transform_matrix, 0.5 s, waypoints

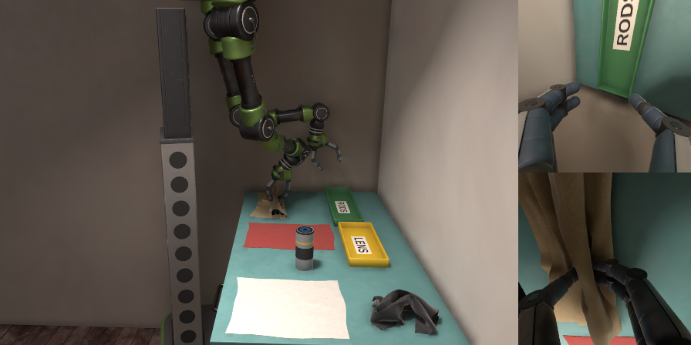R 318 97 830, -2 1 -100, 97 -23 -2, 16, tips 0 -41 145, 12 -8 143, -12 -8 142. L 553 139 967, 48 -12 -87, -84 22 -50, 69, tips 0 44 145, 12 -42 146, -12 -43 146. Base. Camera -136 -1674 1491, 19 94 -28, 98 -20 -1
right matrix: 0.231 0.973 -0.022 0.318 0.973 -0.230 0.009 0.097 0.004 -0.024 -1.000 0.830; gripper: 0.016; thumb: 0.000 -0.041 0.145; index: 0.012 -0.008 0.143; middle: -0.012 -0.008 0.142
left matrix: -0.249 -0.839 0.484 0.553 -0.969 0.219 -0.119 0.139 -0.006 -0.499 -0.867 0.967; gripper: 0.069; thumb: 0.000 0.044 0.145; index: 0.012 -0.042 0.146; middle: -0.012 -0.043 0.146
base: 0.000 0.000 0.000

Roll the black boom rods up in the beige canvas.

right matrix: 0.232 0.973 -0.003 0.318 0.973 -0.232 0.002 0.095 0.001 -0.003 -1.000 0.824; gripper: 0.001; thumb: 0.000 -0.027 0.144; index: 0.012 -0.012 0.140; middle: -0.012 -0.012 0.140
left matrix: -0.249 -0.839 0.484 0.554 -0.969 0.219 -0.119 0.139 -0.006 -0.498 -0.867 0.967; index: 0.012 -0.043 0.146
